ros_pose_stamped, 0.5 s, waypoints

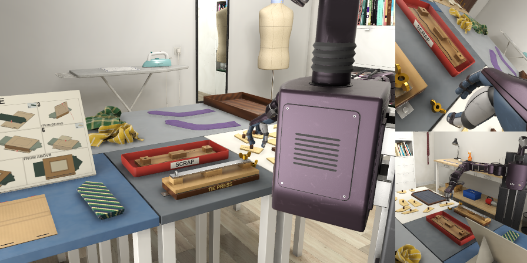R 361 -512 85, 0 1 -100, 97 -26 0, 33, tips 12 17 105, 20 62 105, 5 62 106, -8 34 55, -18 33 50. Base. Camera -64 623 485, 49 -83 -29, -86 -51 0
pose: {position: {x: 0.3614, y: -0.5117, z: 0.0850}, orientation: {x: -0.794, y: -0.607, z: -0.003, w: 0.001}}
gripper: {position: 0.0327}
thumb: {thumb_x: 0.0125, thumb_y: 0.0167, thumb_z: 0.1049}
index: {index_x: 0.0197, index_y: 0.0621, index_z: 0.1053}
middle: {middle_x: 0.0054, middle_y: 0.0619, middle_z: 0.1056}
ring: {ring_x: -0.0081, ring_y: 0.0340, ring_z: 0.0552}
little: {little_x: -0.0176, little_y: 0.0325, little_z: 0.0500}
base: {forward: 0.0000, left: 0.0000, turn_left: 0.000}

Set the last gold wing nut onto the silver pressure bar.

pose: {position: {x: 0.3599, y: -0.5209, z: 0.0510}, orientation: {x: -0.788, y: -0.616, z: -0.002, w: -0.001}}
gripper: {position: 0.0320}
thumb: {thumb_x: 0.0127, thumb_y: 0.0170, thumb_z: 0.1049}
index: {index_x: 0.0196, index_y: 0.0621, index_z: 0.1053}
ring: {ring_x: -0.0082, ring_y: 0.0344, ring_z: 0.0546}
little: {little_x: -0.0173, little_y: 0.0324, little_z: 0.0500}
base: {forward: 0.0004, left: -0.0002, turn_left: 0.000}
